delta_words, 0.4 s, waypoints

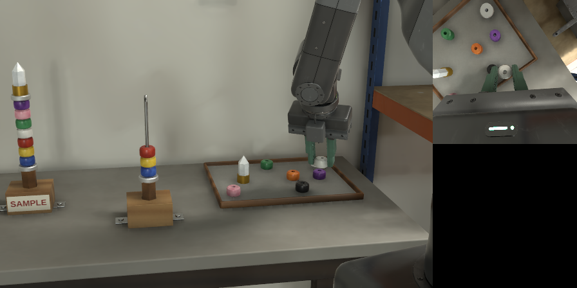R 207 383 1091, 14 92 36, 93 1 -38, 27. Camera 465, 0 31 95, 100 0 0

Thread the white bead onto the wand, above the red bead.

R left 79 up 52 near 32 ccw 8 close 27
